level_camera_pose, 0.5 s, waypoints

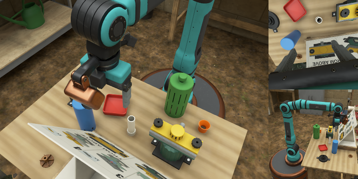R -62 452 367, 0 100 0, 88 0 -47, 93. Camera 695, 1 76 65, 100 -1 0
R484613342500600500588500453093

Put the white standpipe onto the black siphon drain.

R499644348500600500600500496050
